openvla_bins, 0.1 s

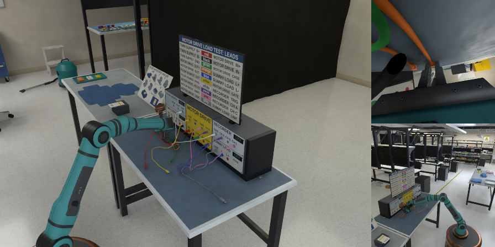R -195 41 2238, -32 18 93, -91 20 -35, 11. Camera 1070, -2 -89 -46

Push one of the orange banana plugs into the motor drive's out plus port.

124 119 116 128 136 132 0
